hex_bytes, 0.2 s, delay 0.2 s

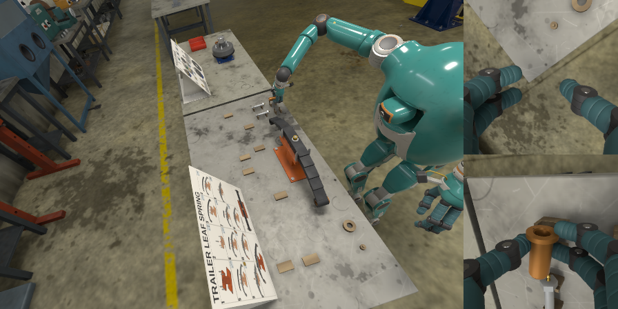R 132 808 1073, -12 89 44, 23 46 -86, 16, tips 0 -15 144, 12 20 146, -12 15 146. L 410 609 218, -24 95 -19, 44 28 85, 35, tips 0 27 146, 12 -25 147, -12 -25 147. Base. Camera 864, -13 77 63, 99 17 0

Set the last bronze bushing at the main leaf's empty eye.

8569F16E97B780F816FFF8007E981D80081C81E8007BC7DE800800800800800800B8D800800800800800800800800800800800800
